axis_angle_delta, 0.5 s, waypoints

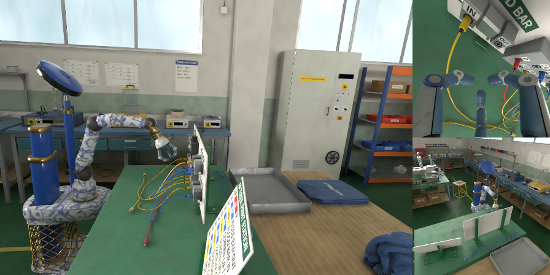R 616 -92 136, 53 -17 -83, -1 -98 20, 27, tips 0 -22 133, 18 10 133, -19 11 133. Base. Camera 638 -1567 647, 12 96 -24, 99 -11 4

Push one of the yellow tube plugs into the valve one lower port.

position: -7.6 -14.9 -3.3; rotation: 0.11 0.23 -0.97 35.3; gripper: 2.7; thumb: 0.0 0.0 0.0; index: 0.0 0.0 0.0; middle: 0.0 0.0 0.0
base: 0.0 0.0 0.0
